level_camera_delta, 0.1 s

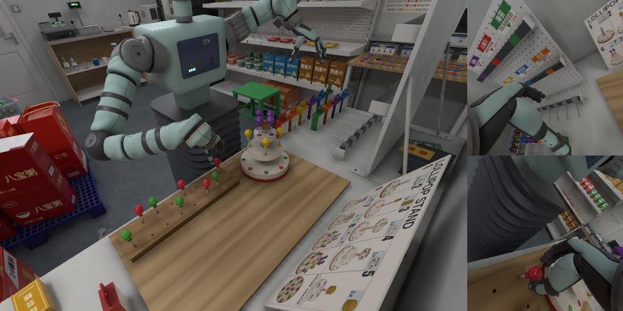R -95 466 609, 6 100 4, 34 -6 94, 37, tips 13 14 105, 18 64 105, 3 64 106. L 234 220 804, 0 100 0, -96 0 28, 81, tips 13 10 103, 18 -89 104, 3 -90 105. Base. Camera 577, -4 61 79, 100 7 0

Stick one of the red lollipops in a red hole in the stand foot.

R500512502499500500490t500505500i500495500m500494500 L500500500
